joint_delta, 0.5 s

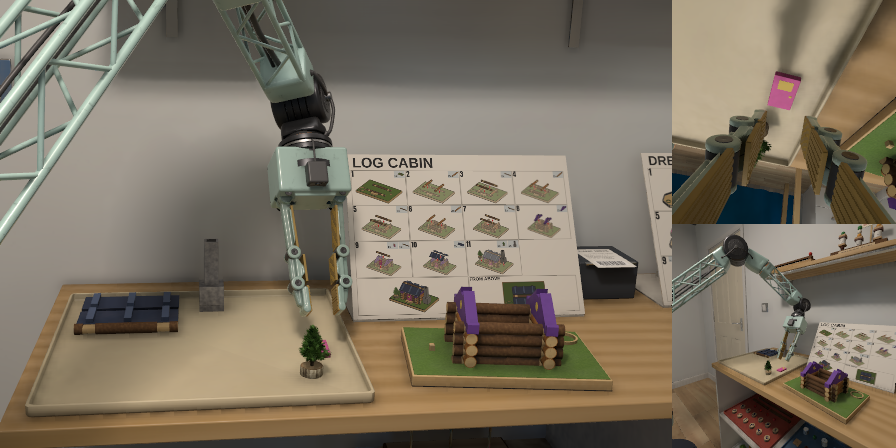R joints 32 46 85 -20 78 151, 586 -487 907, -56 -4 -83, 10 -99 -2, 40. Torso joints 18. Base. Camera -665 -278 1355, 95 -17 -25, -17 -98 3

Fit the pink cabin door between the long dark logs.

R502523483516520560500 B500500500
